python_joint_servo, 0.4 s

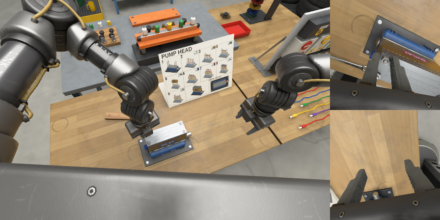R joints 92 47 -119 124 -65 -14 51, 398 -310 184, 0 1 -100, -92 -39 -1, 68. L joints 91 6 -120 126 -65 -16 62, 340 91 177, 1 0 -100, 57 -82 0, 21. Torso joints 886. Base. Head 3 60. Camera 117 3 765, 50 2 -87, 5 -100 0
right.servo_j([1.613, 0.820, -2.084, 2.168, -1.139, -0.241, 0.884])
right.gripper.move(0.068)
left.servo_j([1.589, 0.099, -2.089, 2.204, -1.133, -0.288, 1.077])
left.gripper.move(0.021)
torso.move(0.886)
base.move(0.000, 0.000, 0.000)
head.move(0.050, 1.051)

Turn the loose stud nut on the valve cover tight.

right.servo_j([1.611, 0.820, -2.083, 2.168, -1.139, -0.242, 0.884])
left.servo_j([1.572, 0.110, -2.066, 2.202, -1.160, -0.292, 2.077])
